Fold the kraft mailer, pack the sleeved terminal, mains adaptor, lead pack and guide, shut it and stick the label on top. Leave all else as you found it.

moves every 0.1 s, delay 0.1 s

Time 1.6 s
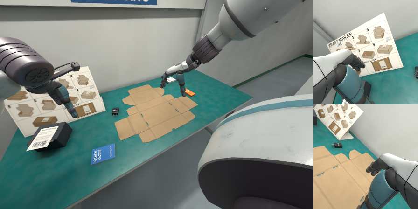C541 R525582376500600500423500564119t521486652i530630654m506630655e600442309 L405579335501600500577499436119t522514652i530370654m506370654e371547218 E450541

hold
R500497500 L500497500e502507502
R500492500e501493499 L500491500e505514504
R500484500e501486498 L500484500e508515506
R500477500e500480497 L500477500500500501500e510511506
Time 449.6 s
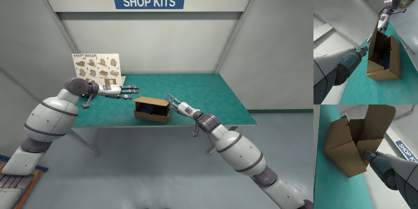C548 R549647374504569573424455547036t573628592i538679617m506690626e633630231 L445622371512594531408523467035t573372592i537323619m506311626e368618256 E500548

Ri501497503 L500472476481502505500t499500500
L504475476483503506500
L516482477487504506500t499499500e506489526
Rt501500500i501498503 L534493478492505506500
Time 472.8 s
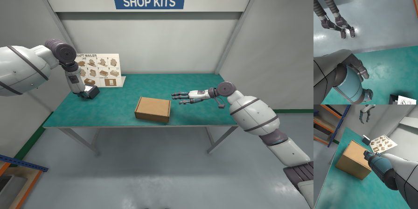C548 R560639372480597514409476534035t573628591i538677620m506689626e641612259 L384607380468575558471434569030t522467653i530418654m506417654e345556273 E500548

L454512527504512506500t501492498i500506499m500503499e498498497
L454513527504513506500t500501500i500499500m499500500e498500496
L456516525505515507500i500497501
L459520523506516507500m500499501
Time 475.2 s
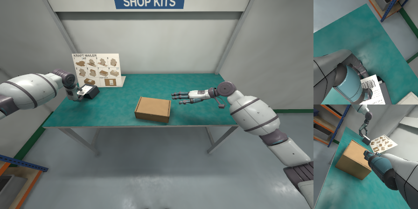C548 R560639372480597514409476534035t573628591i538677620m506689626e641612259 L347644410486560579517423562028t521466653i530418654m506418655e350567277 E500548

L500499499t500496500i500505500m500505500
L499499499m500505500
L499499499i500505500m500505500
L500499498t500497501i500505500m500505500
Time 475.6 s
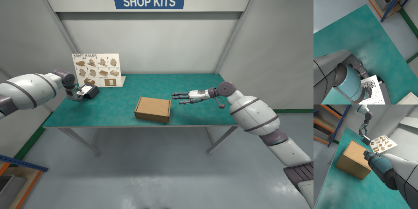C548 R560639372480597514409476534035t573628591i538677620m506689626e641612259 L347644410486560579517423562019t522463653i530423655m506423655e350566277 E500548

L500499498i500505500m500505500
L500499498t500496500i500505500m500505500
L500499499t500494500i500505500m500505500
L500499499t500494500i500505500m500505500
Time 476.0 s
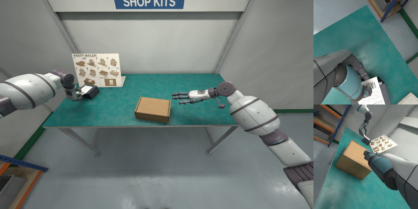C548 R560639372480597514409476534035t573628591i538677620m506689626e641612259 L347643409486560579517423562011t522459653i530428655m506429655e349566276 E500548

L500499499t500495500i500505500m500506500
L500499499t500495500i500505500
Lt499495500
Lt500498499i500502499
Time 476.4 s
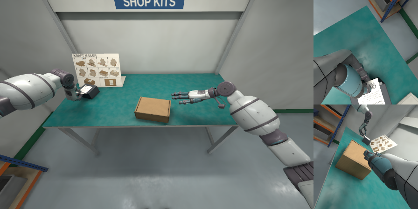C548 R560639372480597514409476534035t573628591i538677620m506689626e641612259 L347643409486560579517423562000t522454654i530433655m506435655e349566276 E500548

Lt500494498i500504498m500502499
Lt501490496i500507497m500503498
Lt501488496i500508497m500503498
L499498497
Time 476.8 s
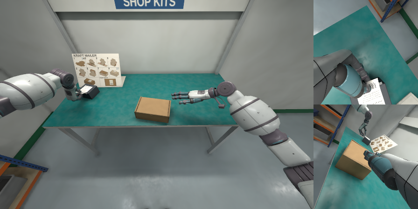C548 R560639372480597514409476534035t573628591i538677620m506689626e641612259 L347643409486560579517423562000t522453653i530434655m506436654e349566276 E500548

L498494494i499509497m500503499
L497487490
L497480489i499506498
L497474490t501488496
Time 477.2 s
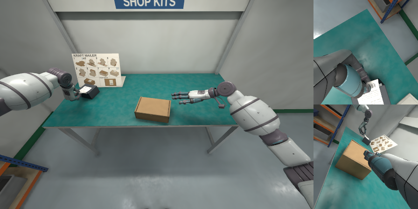C548 R560639372480597514409476534035t573628591i538677620m506689626e641612259 L346639406486560579518423562000t521452653i529436654m506436654e348564273 E500548

L498470491i500506498
L498465493
L498462494
L506465493
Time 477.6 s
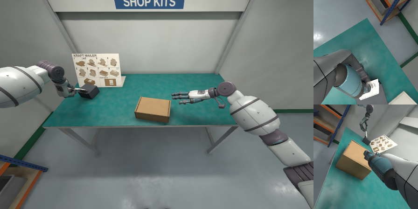C548 R560639372480597514409476534035t573628591i538677620m506689626e641612259 L345626403486560579517423562000t521452653i530436654m506436654e344560269 E500548

L521473492501499500500
L537484490e498493498
L548493489501499499500
L554497489501499499500
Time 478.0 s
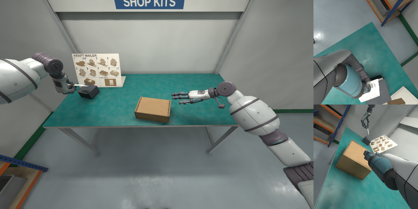C548 R560639372480597514409476534035t573628591i538677620m506689626e641612259 L355616399486559579517423561000t521452653i530436654m506436654e342556266 E500548

L556499489
L555499489501499500500m501504498
L555499489
L556500488e508504515
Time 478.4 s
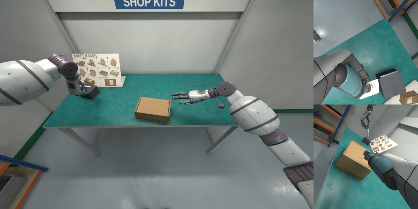C548 R560639372480597514409476534035t573628591i538677620m506689626e641612259 L378615394484558580516422560000t521452653i530436654m506436654e344557269 E500548

L556500489500500499500e510503518
L555500489500499499500
L555499489
L555500488
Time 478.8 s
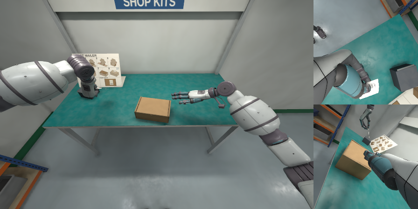C548 R560639372480597514409476534035t573628591i538677620m506689626e641612259 L401615389484558580515421560000t521452653i530436654m506436654e348560276 E500548

L555499488501500499500
L555499489
L555500489501499500500
L555500489e525508529
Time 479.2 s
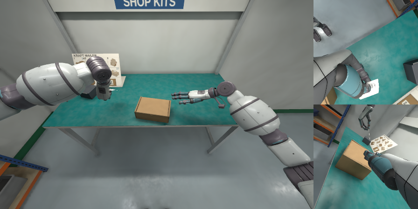C548 R560639372480597514409476534035t573628591i538677620m506689626e641612259 L425614383484557581514421559000t521452653i530436654m506436654e355564285 E500548

L555500488e527507529
L554499488e529508529
L555500488500500499500e532511530
L555500489501499499500e535511530
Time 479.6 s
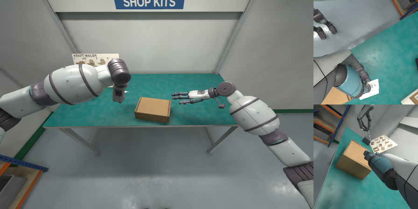C548 R560639372480597514409476534035t573628591i538677620m506689626e641612259 L448614378483556581514420559000t521452653i530436654m506436654e367568298 E500548

L555500489
L555499488e539500530
L555500488e538482533
L555499488501499499500e540473533
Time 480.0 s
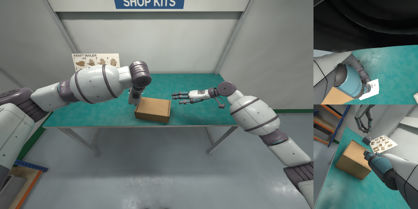C548 R560639372480597514409476534035t573628591i538677620m506689626e641612259 L471614373482556581513420558000t521452653i530436654m506436654e382571310 E500548

L555500488t502489497m500505498e543473532
L555500488500499499500e546481528
L555500488501499499500e549481526
L543499491501499499500e539485519
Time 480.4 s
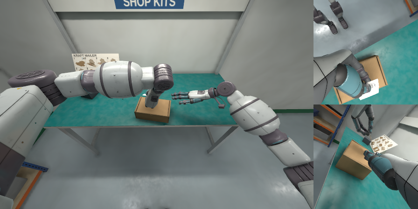C548 R560639372480597514409476534035t573628591i538677620m506689626e641612259 L494614368481554582511419557000t522452653i530436655m506437654e400561323 E500548

L521500495e520493509
hold
hold
hold
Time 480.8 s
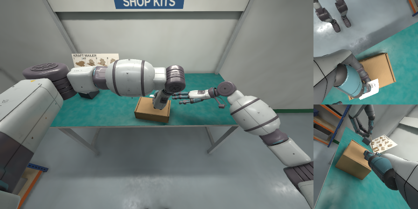C548 R560639372480597514409476534035t573628591i538677620m506689626e641612259 L502613366480554582511418556000t522452653i530436655m506437654e411557328 E500548

L501500500500500500500
R499501501 L502502501
R490502506 L501512504
R479504512500501500500 L500522506
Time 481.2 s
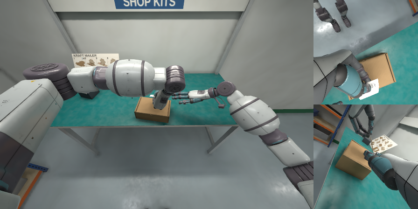C548 R559639373480597514409476534035t573628591i538677620m506689626e641612259 L502614366480554582511418556000t522452653i530436655m506437654e410557328 E500548

R472505515 L500526506
R472504515500502500500 L500524505
R473505512 L500520502
R474506510501501500500 L500517499
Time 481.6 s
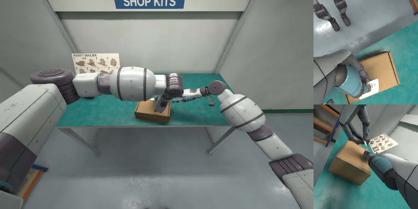C548 R548641378480597514410476536035t573628591i538677620m506689626e634615266 L503624368480554582511418556000t522452653i530436655m506437654e412562328 E500548

R473507506 L500515497
R471509504 L499516496
R470509503 L499514494
R473511502 L498513492
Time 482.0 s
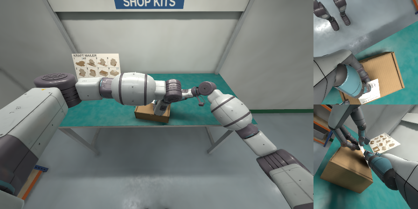C548 R535645381480597515410476536035t573628591i538677620m506689626e625620272 L502632367480554582511418556000t522452653i530436655m506437654e412566327 E500548

R483514499 L499507495
R493519495 L500503498
R499520495
R500518496
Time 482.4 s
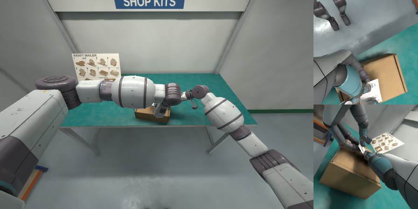C548 R530651380480597515410476536035t573628591i538677620m506689626e622622272 L502634365480554582511418556000t522452653i530436655m506437654e411567326 E500548

R500516497t499500500
R499514497t499500501
R499511498i500499502
Li500505498m500506496
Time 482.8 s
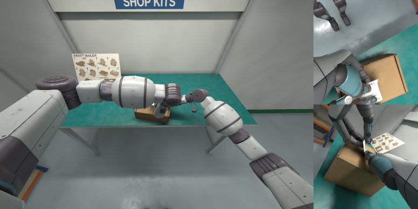C548 R530655380478596516411473536036t571629590i537680616m505691624e622624269 L502634366480554582511418556000t522453654i530436654m506436655e411568327 E500548

Rt500500502i500496505m501498503
R500507499t500499502i501497503m502498503
Rt502498502i501497504m502497504 Lt501491497i500504498m500505497
Rt506496502i500495506 L500498500t500497499i500502499m500502499
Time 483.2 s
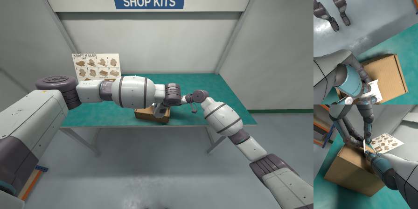C548 R530656380476596516411472537037t571629591i538680616m506691624e622625268 L502634365480554582511418556000t522453654i530435655m506436654e411568326 E500548

Rt503498502 Lt500501500i499500500m500500501
Rt503498502i499493507 L500498500i500499500m501500500
Ri499494506 L500498500t500501500m501500500
Ri499494507 L500498500t500501500i500499500m500500499
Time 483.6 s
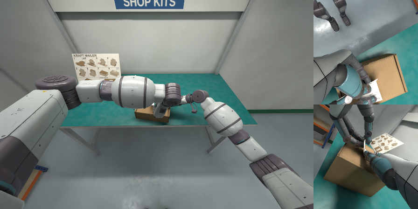C548 R530656380476596516411472537037t573628592i538679617m506691624e622625268 L502633366480554582511418556001t522455654i530433655m506433656e411567327 E500548

R500506499t503498501m502497504 L500498500t500503500i500498500m500499499
Rt503498500i499494507m502496504 L501498500t500506499i500491500m500493498
Rt502499500i499493508m502495505 L501498498i500490499m500491497
L499498492t500503500i500491499m500492498
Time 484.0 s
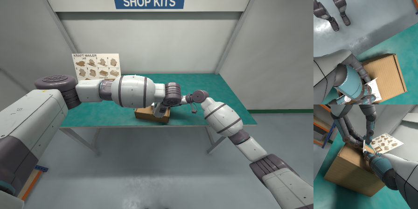C548 R530656380476596516411472536037t574627593i539678618m506691624e622625268 L502633366480554582511418556011t521459653i530427655m506426656e411567327 E500548

Rt501500500i498494507m503496505 L497498485i500495499m500496498
Rm503496505 L496495478t500499500m500499499
R500505499t498501500i497494507 L493491475i500502500m500502501
R500497499t498501500m503495505 L480483483i500503501m500503502
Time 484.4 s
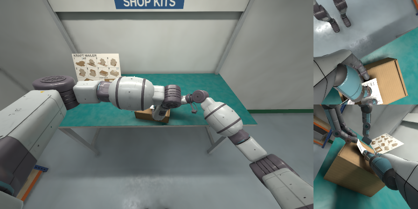C548 R530656380476596516411472536037t575627592i539678619m505691624e622625268 L501631359481554582511418556019t521460653i530420654m506421653e410567326 E500548

R500488497m504495505 L466477493i500504501m500503501
R497482485t500500499i498495505 L457474501e458477485
R494482470i500499501m501500501 L454476504
R492488456t499501500i501504495m498503497 L454476505
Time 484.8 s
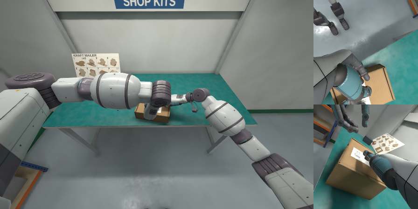C548 R529651375479597515410475536031t574627592i536672626m509686629e624624268 L487622356481554582510418556015t521460653i530424655m506424655e397562321 E500548

R492499451i502505494 L458479505
R494509467t498501500i501504495 L474486504
R498516487m499501499 L490496502
R500517500
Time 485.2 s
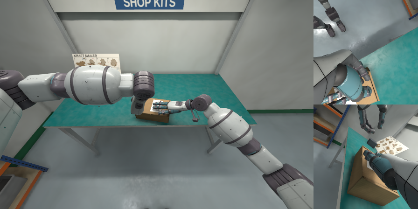C547 R526651361480597516410476536035t573628592i537677620m507689626e630624259 L473615358481554582510418556015t521460653i530424655m506424655e382555315 E500548

R501514502
R500511501
R500511499
Ri500499501
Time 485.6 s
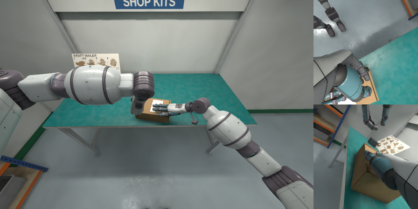C548 R526656360479596516410474536037t572628592i537678618m506692623e629626256 L473615358480554582511418556015t521460653i530424655m506424655e382555314 E500548

R500507500m500497504
Ri501498503m500496505
Ri502498503
Rm500494506
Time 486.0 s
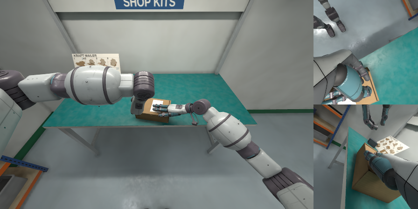C548 R526657360477596517411473536038t572628592i537679617m506693622e629626255 L473615358480554582511418556015t521460653i530424655m506424655e382555314 E500548

Ri502497504m500494507
Ri501496505m500493507
L499501502
Ri502497504m500493508
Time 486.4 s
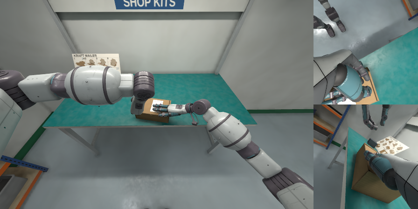C548 R526657360477596517411473536037t572628592i537679618m506692623e629626255 L473615358480554582510418556015t521460653i530424655m506424655e382555314 E500548

Ri502497504m500494507 L500500501
R500505500i502497503m500494508
Rm500493508
R500500501m500492509
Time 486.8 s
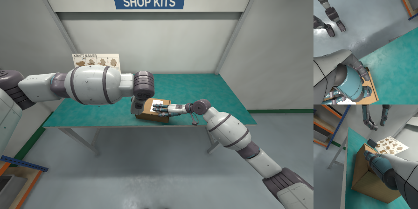C548 R526657360477596517411472536037t572628592i538678618m506692623e629626255 L472615358480554582510418556015t521460653i530424655m506424655e382555314 E500548

R500490501i501496504m500492509
R502483510i501496504
R505483524i500500501
R506490532i499502498m500501499
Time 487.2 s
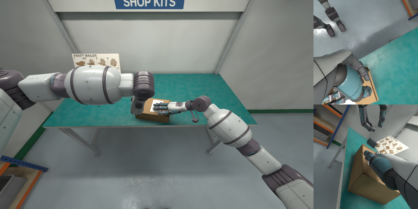C548 R527652363479597516410475536031t572628592i539674622m507684632e629625258 L472615358480554582510418556015t521460653i530424655m506424655e382555314 E500548

R505503530i499502497m500505495
R504511521i499503496m500505494
R502513510i500503496
R501512503
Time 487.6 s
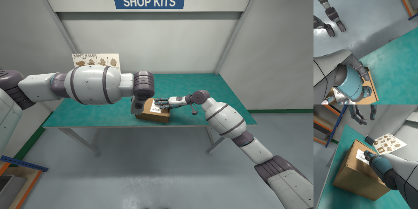C548 R529653373480597515410476536034t572628592i538676622m506688627e625623266 L473615358480554582510418556015t521460653i530424655m506424655e382555314 E500548

R500513500
R500513500
hold
Ri500500499
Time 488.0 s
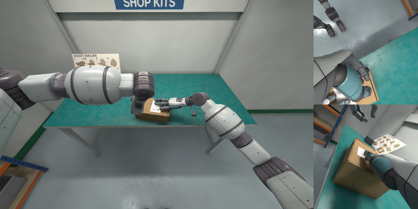C547 R529656374477596516411473536037t572628592i537678619m506692623e624625265 L472615358480554582511418556015t521460653i530424655m506424655e382555314 E500548

hold
Ri501500499m499497504
R501498500i501499500 L496499502
R503484499i501500499m500496505 L490496505
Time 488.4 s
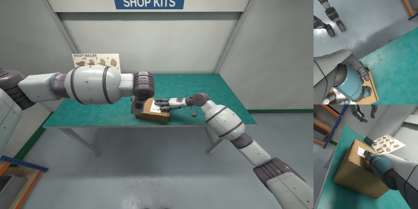C548 R529656374477596516411472536037t572628592i537678618m506692623e624625265 L472615358480554582511418556015t521460653i530424655m506424655e382555314 E500548

R511469498i501499499m500496505 L486494508
R523459496i500502496m500499501 L484492508
R532457493i500504495m500501499 L484493507
R536457492i500504495 L485493507
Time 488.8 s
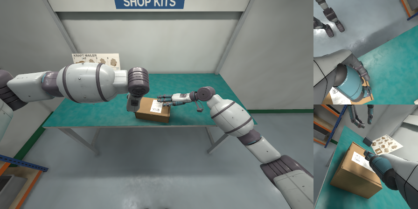C548 R536643373480597516410476536033t572628592i538675623m506688628e629620266 L467612361481554582510418556015t521460653i530424655m506424655e378554311 E500548

R539463489 L485493507
R543471485m500501499 L485493508
R547477481 L485493508
R548478480 L485493507
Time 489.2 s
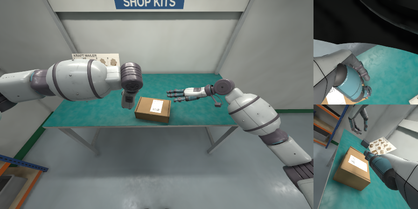C548 R553629367480597516410476536035t572628592i538677621m506690626e641611260 L460609364481554582510418556015t521460653i530424655m506424655e373551307 E500548

R537483484 L488494505
R519492492
hold
hold
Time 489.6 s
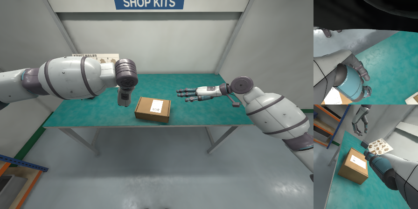C547 R565623362480597516410476536035t572628592i538677621m506690625e651603252 L456607366481554582510418556015t521460653i530424655m506424655e369550305 E500548

R499501501499500500500
L500500500
hold
L500499499
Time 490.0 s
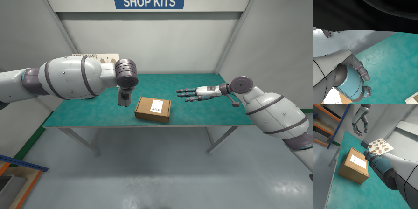C548 R565623362480597515410476536035t572628592i538677621m506690625e651603252 L456607366481554582510418556015t521460653i530424655m506424655e369550304 E500548

R500500500
hold
hold
hold
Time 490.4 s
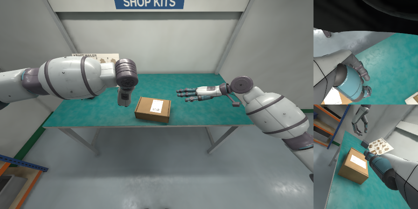C548 R565623362480597515410476536035t572628592i538677621m506690625e651603252 L456607366481554582510418556015t521460653i530424655m506424655e369550304 E500548

hold
hold
hold
hold
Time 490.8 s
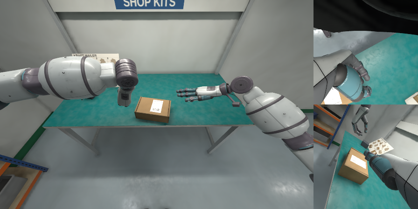C548 R565623362480597515410476536035t572628592i538677621m506690625e651603252 L456607366480554582510418556015t521460653i530424655m506424655e369550304 E500548

hold
hold
hold
hold
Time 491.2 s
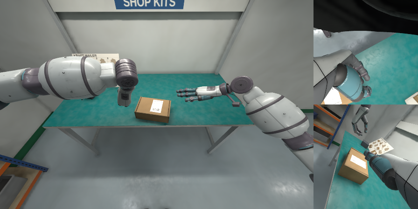C548 R565623362480597515410476536035t572628592i538677621m506690625e651603252 L456607366480554582510418556015t521460653i530424655m506424655e369550304 E500548

done
